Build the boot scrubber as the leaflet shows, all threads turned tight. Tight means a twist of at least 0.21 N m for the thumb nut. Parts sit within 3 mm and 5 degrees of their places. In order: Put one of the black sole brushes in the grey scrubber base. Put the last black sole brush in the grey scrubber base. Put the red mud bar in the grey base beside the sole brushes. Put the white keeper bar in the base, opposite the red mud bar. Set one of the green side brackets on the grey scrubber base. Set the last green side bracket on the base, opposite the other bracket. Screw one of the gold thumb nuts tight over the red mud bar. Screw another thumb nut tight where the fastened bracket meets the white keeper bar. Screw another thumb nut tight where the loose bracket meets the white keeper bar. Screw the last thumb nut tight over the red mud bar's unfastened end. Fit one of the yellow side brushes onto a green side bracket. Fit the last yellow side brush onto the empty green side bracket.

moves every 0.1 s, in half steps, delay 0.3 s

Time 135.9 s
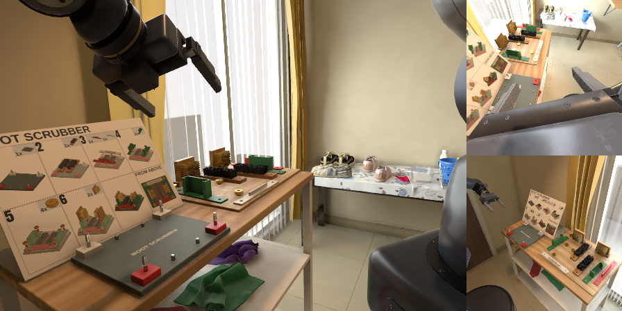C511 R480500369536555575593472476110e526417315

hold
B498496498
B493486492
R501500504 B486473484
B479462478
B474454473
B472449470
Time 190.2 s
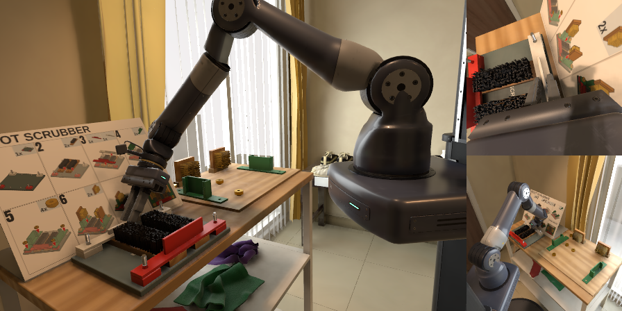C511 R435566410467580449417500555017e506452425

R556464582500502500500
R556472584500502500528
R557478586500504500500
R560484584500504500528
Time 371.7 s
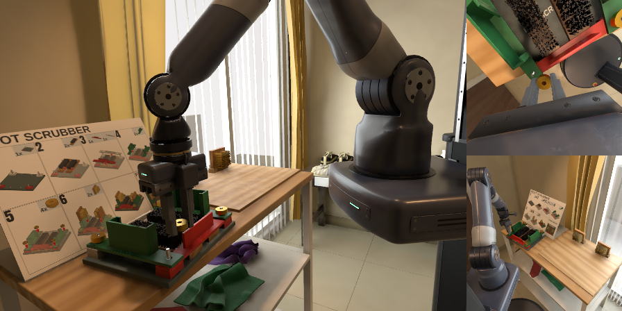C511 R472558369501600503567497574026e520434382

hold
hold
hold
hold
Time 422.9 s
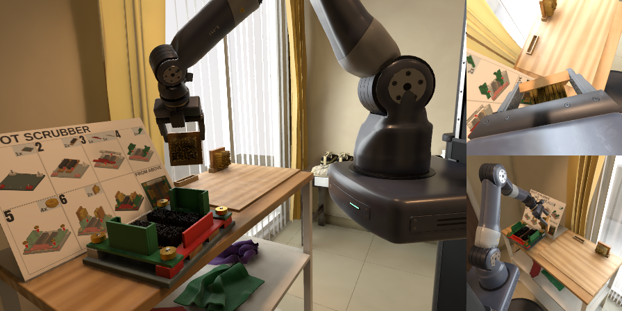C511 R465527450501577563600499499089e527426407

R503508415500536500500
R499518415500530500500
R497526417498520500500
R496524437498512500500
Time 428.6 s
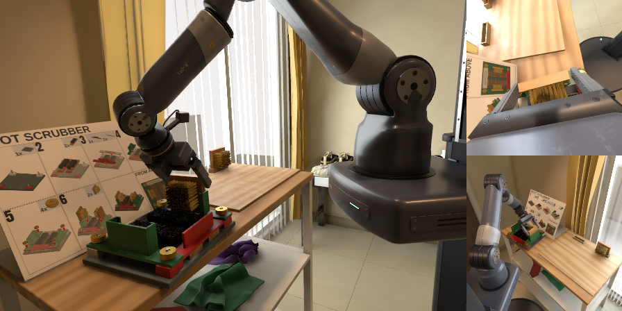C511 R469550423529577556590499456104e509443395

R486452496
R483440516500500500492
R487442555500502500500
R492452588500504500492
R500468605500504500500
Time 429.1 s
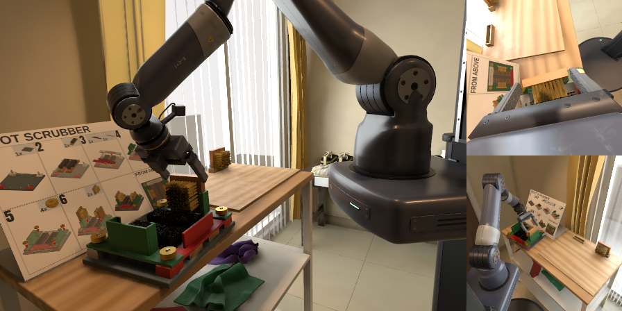C511 R467543422529577557590499456097e512440395

R503478610500504500491
R507488612
R509496609502502500492
R512500607502504500500
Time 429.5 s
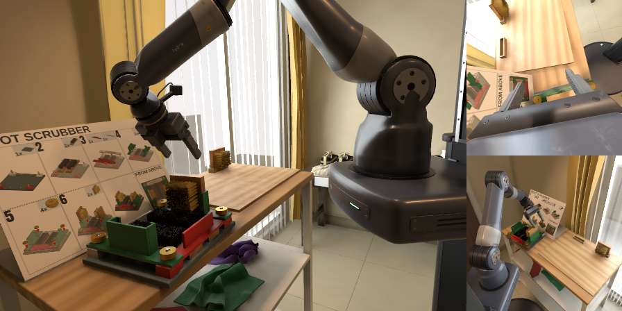C511 R465534441531577556589499454081e514437407

R511504609502504500492
R513508611502504500500
R513510609502502500492
R514512607502502500500
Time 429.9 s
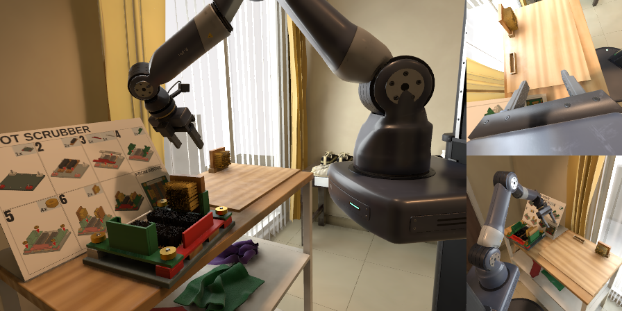C511 R467533465532577555587499451064e514439418

R513512609502504500491
R513512609502504500500
R514510607502504500492
R514512607
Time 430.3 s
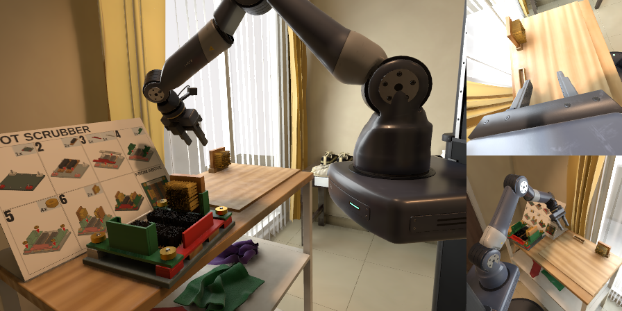C511 R470536488534576555586499449048e514444431

R514512607502502500496
R514512607502504500500
R512512605
R513512601
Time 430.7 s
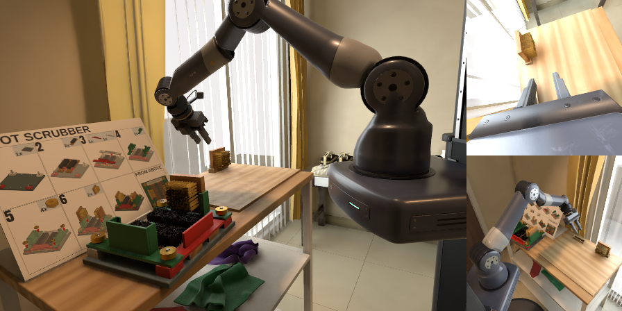C511 R472539512535576554584499447032e514453444

R512510593502500500500
R508506568
R505504545
R503500519
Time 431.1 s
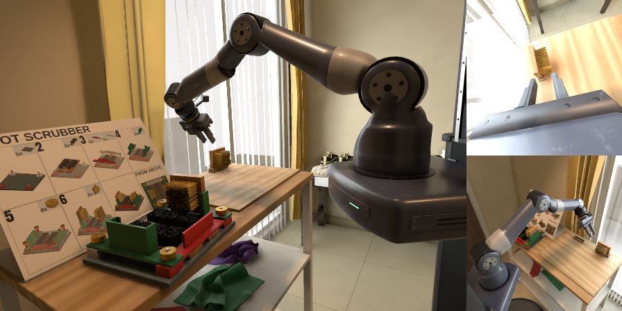C511 R474542532537576554583499445032e514463453

R501498504
hold
hold
hold
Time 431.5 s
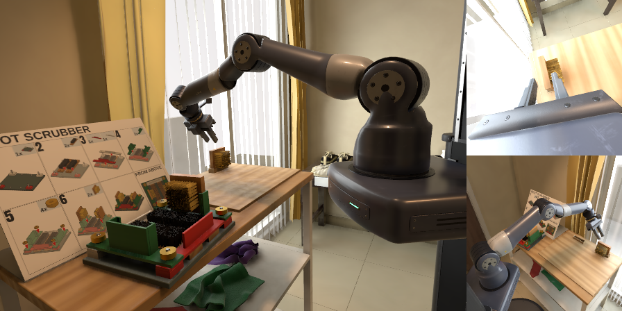C511 R476543544537576554583499445032e514472459

hold
R501498496
hold
hold
R500498498
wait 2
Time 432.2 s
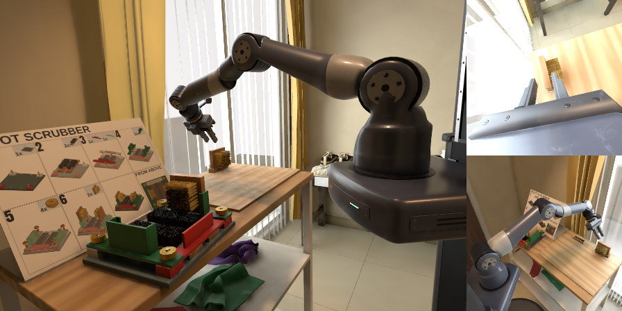C511 R475543543537576554583499445032e514471459

R507508507
R514520516500502500500
R522536526
R526542530
R522536528
R515526519
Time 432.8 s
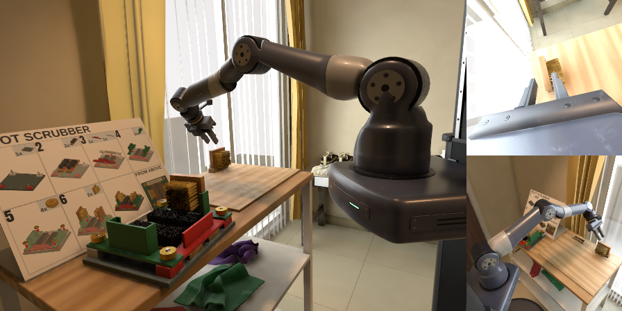C511 R477546546537576554583499444032e515475461

R509512509
R504502503
hold
R500498498500500500468
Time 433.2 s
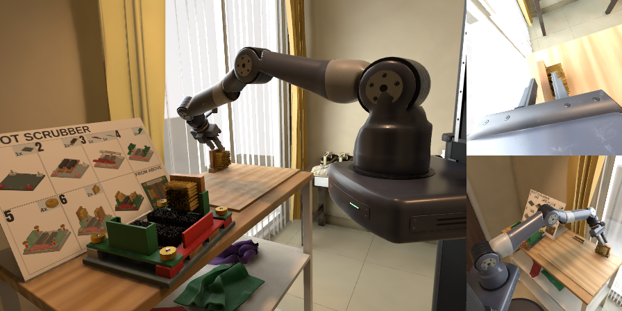C511 R481554551537576554583499444032e516480464

hold
hold
hold
R502498498
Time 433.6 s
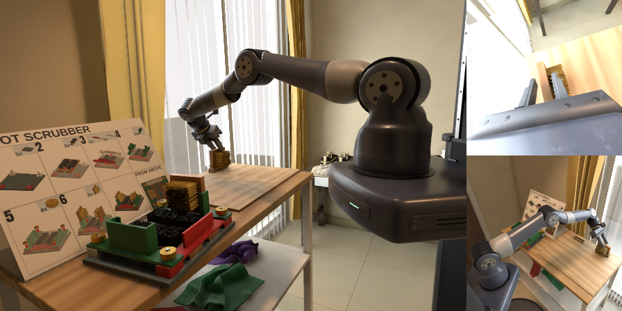C511 R481554551537576554583499444024e516481464

hold
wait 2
R502480498
R501462496
R499446482500498500500
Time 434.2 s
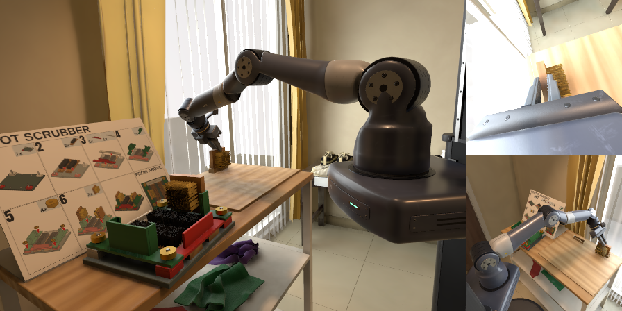C511 R481554551537576554583499444015e516481464

R496442461
R490440434500492500500
R485448413500486500500
R483452402500478500500
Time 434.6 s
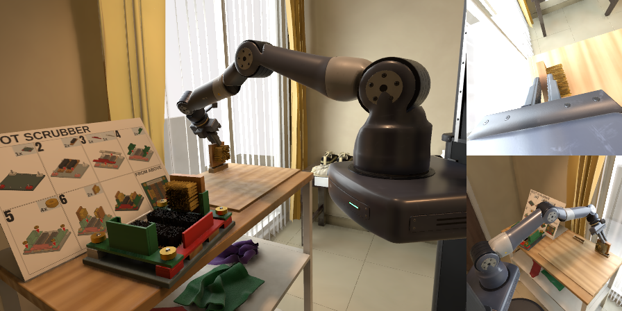C511 R480544547537576554584499445015e517471461

R483458400500474500500
R481460398500470500500
R481462398500468500500
R483466398498468500500
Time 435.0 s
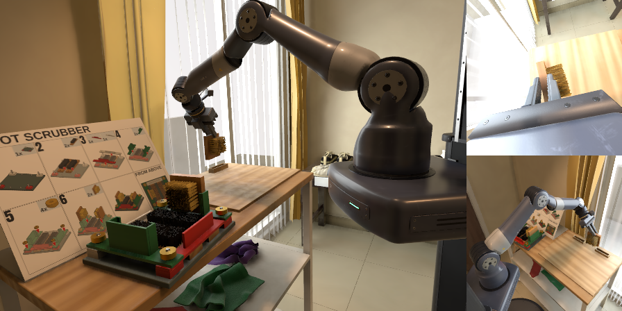C511 R477535530529575559590499457015e518454451

R484470394498466500500
R484472392500466500500
R486474393500466500500
R488478393500466500500
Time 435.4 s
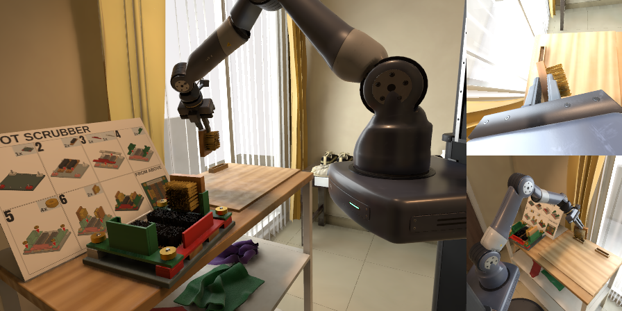C511 R472527505512575565599499483015e525434433

R489480391498466500500
R489482391498468500500
R491484391500468500500
R491486389500466500500
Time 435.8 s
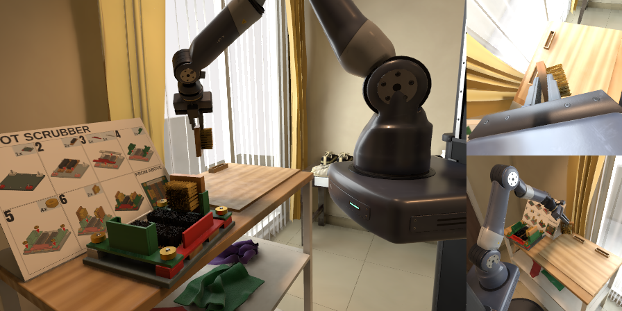C511 R469522481495575566600499509015e533424420

R491488389500466500500
R491490387498466500500
R492490385498466500500
R491492387500466500500
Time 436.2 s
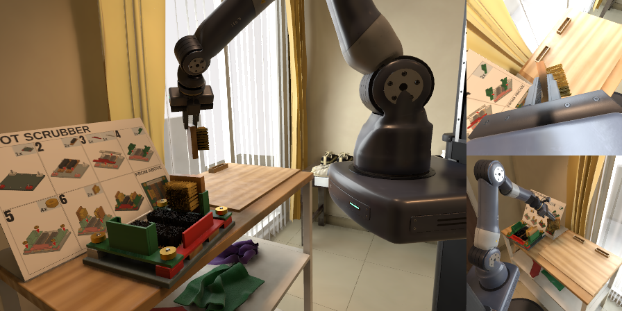C511 R467519460481575563595499530015e538419412

R489496389500466500500
R487500389498466500500
R486500384498466500500
R485504386500466500500
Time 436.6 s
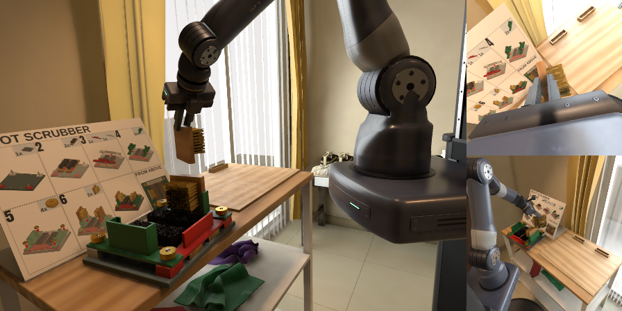C511 R465518436466575556585499553015e545415403

R485510388500466500500
R483514388498466500500
R481518390500468500500
R478522391500472500500
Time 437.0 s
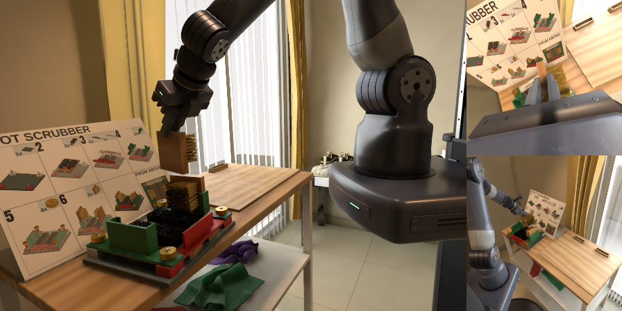C511 R461519408451575544566499575015e548415395

R478528393498476500500
R479532402498482500500
R479532412500490500500
R484524435500496500500
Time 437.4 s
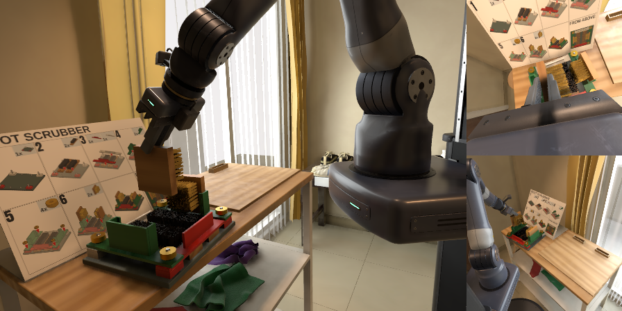C511 R457523386444575534550499587015e545417389

R490516460
R497506483
hold
R502498502
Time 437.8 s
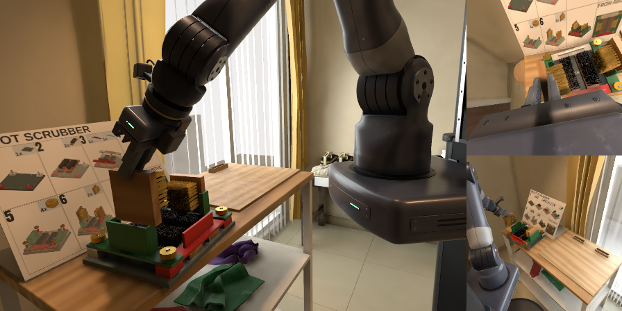C511 R453530369442576530544498590015e537423378

hold
hold
hold
R503498505
hold
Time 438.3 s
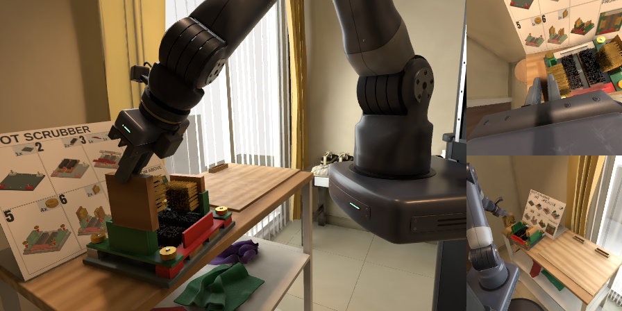C511 R453530368442576530544499590015e537423378

R501498504
hold
hold
R493500517500498500500
R485502534
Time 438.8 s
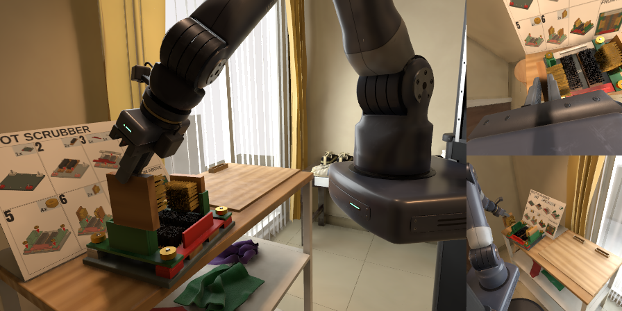C511 R453530369442576530544499590015e537423378

R476504547
R476502549
R480502539
R488500526
R494502513
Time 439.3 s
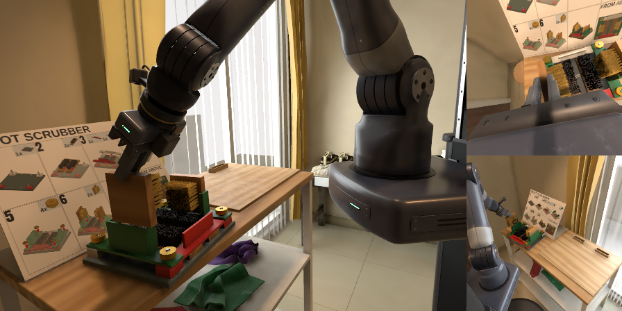C511 R450531374442576529543498590015e535423381

R499504504
R502508502
R502510502
R502510502
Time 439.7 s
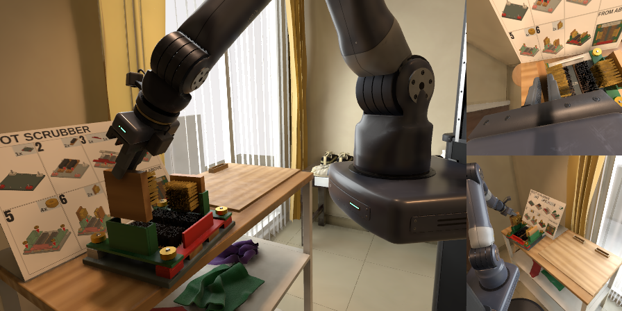C511 R446532380442576529543499590015e533424383

R502510500
hold
R502510500498500500500
hold
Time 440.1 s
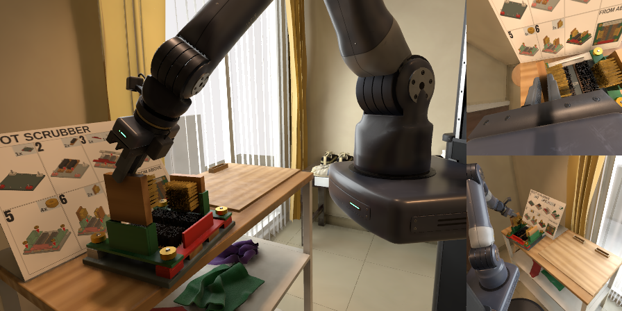C511 R446533380442576529543498590015e532425383

hold
R502504502
R504496503
R502490500
R502484498
R508486489
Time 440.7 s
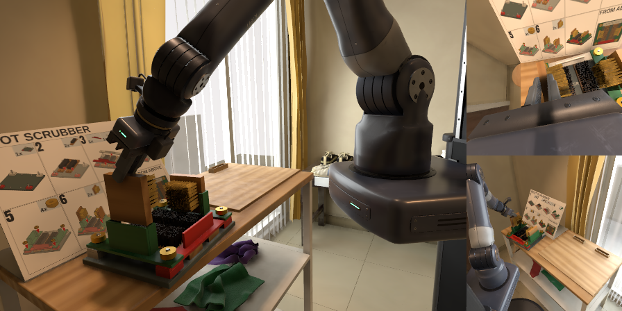C511 R446533380441576529543499590015e532425383

R515492480
R518496474
R518496473
R516496472
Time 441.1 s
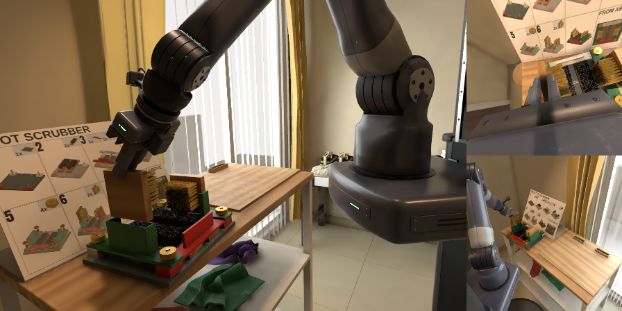C511 R448531378442576529543499590015e534423383

R516496474
R518496474
R518498476
R510498485
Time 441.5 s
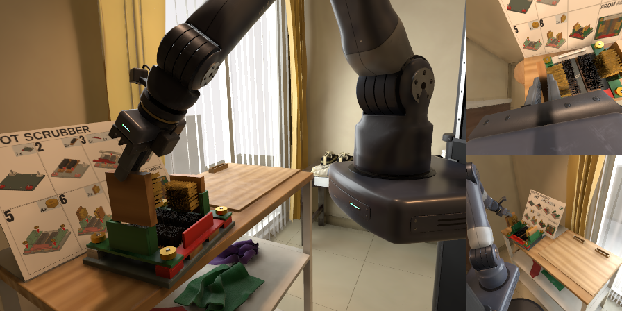C511 R451530373442576529543499590015e536423381

hold
hold
hold
R493500517
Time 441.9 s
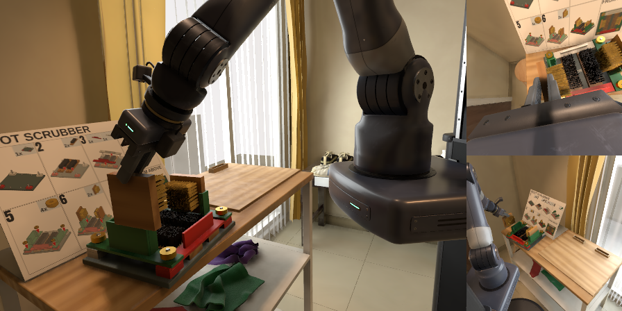C511 R453530368442576529543499590015e537423378

R482502536500498500500
R475504547
R474504549
R480502539
R486500528
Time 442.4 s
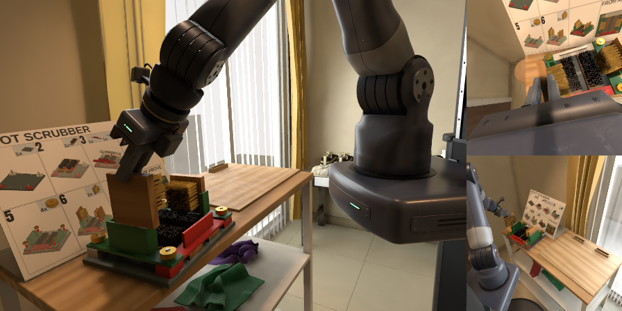C511 R451530373442576528543499591015e535423381

R494502515
R499506506
R502506502
R504506503
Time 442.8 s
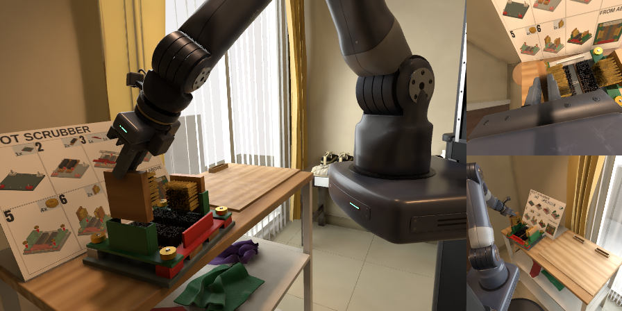C511 R447531380442576528542499591015e533424384

R502504502
R500500502
R498500500
hold
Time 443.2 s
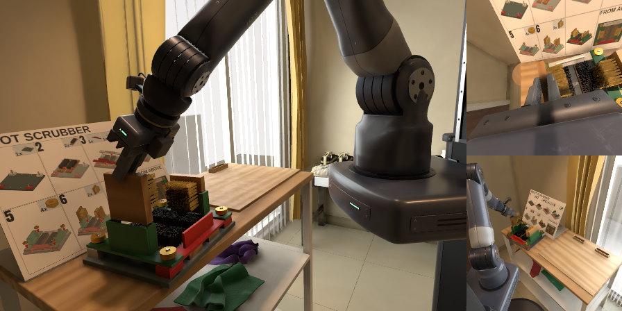C511 R447533380442576528542499591015e532424384

R500502498
R502502498
R504502499
hold
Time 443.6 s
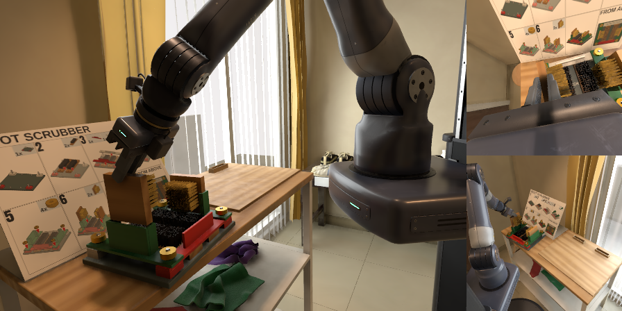C511 R446533380441576529543499590015e532425383

R506504503
hold
R503504505
hold
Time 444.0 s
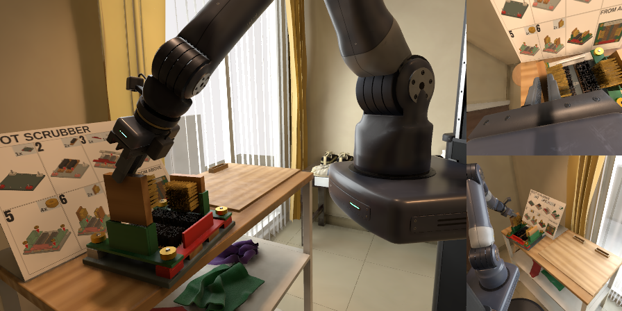C511 R446533380441576529542499591015e532424383

R501506504
hold
R502508502
R502510502
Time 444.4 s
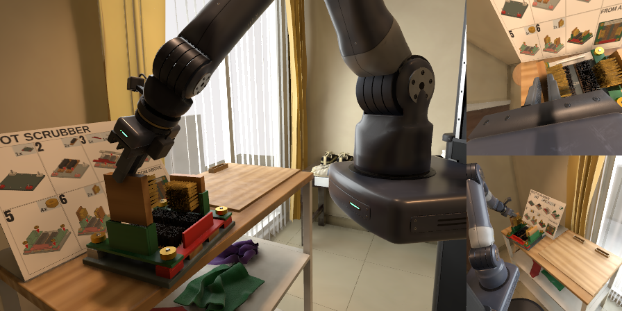C511 R447533380441576528542499591015e532424383

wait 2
R501504504
R501496504
R502490502
R502484500
R508486489
